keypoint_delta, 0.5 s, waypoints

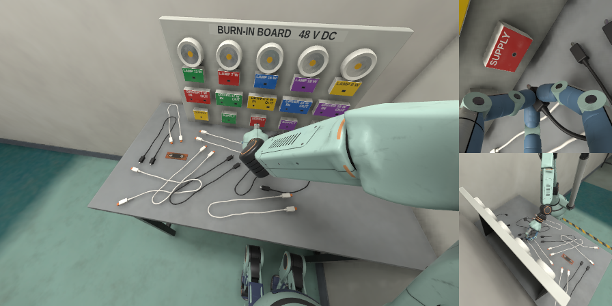R 100 456 417, 11 58 81, -8 82 -57, 7, tips 0 -9 141, 13 3 143, -12 2 143. Base. Head 10 54. Camera 1323, 0 80 59, 100 0 0

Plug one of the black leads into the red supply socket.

R500500499500505497501494504t500503498i484496491m515496492 B500500500
